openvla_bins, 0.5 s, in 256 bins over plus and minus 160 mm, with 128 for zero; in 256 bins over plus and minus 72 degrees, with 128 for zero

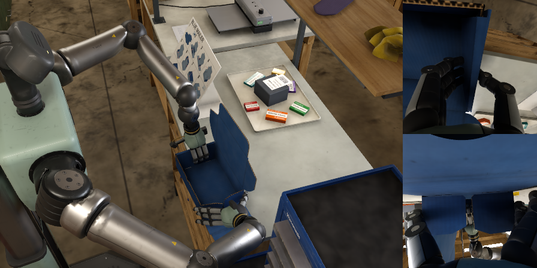R 71 250 1424, -38 -22 90, -90 33 -30, 126, tips 0 -97 132, 23 102 129, 0 89 138, -23 97 134. L -14 81 1567, 13 66 74, -38 -65 66, 16, tips 0 16 143, 23 -19 146, 0 -18 147, -23 -17 147. Base. Camera 1225, -1 -70 -72

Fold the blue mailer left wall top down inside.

128 128 128 128 128 128 255 128 128 128 128 128 128 128 128 128 128 128 128 128 128 128 128 128 128 1 128 127 127 128 128 128 128 129 128 128 130 128 128 128 128
